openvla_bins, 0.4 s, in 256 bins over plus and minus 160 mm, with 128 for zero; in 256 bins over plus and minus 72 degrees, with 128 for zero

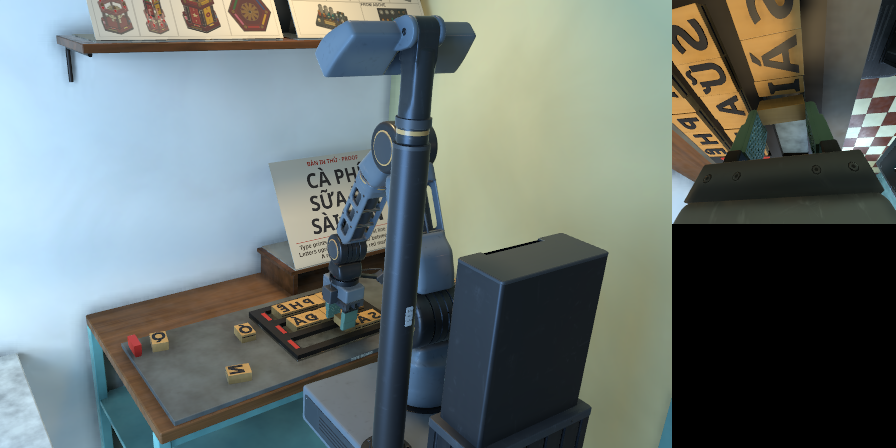R 11 224 1479, -7 91 41, 58 37 -72, 49. Base. Camera 790, 4 -94 -35

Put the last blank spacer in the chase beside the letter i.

129 132 129 127 130 129 109 128 128 128
